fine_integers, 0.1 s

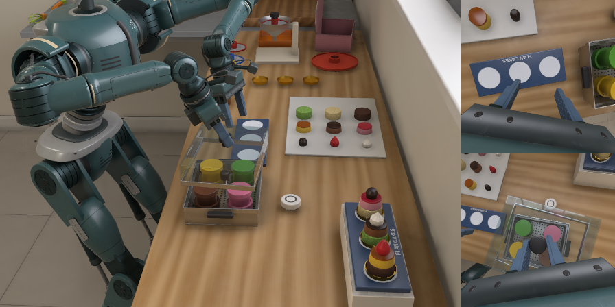R 505 -164 192, 32 30 -90, 69 -73 1, 31. L 411 93 105, 24 -1 -97, -5 -100 0, 69. Base. Camera 1038 -1208 838, -38 77 -51, 90 43 -4
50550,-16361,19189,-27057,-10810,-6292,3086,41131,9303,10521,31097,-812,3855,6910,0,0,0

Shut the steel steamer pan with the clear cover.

49324,-14441,17578,-26247,-12099,-6157,0,40960,11131,10221,31145,-807,3836,6910,2,-4,-4
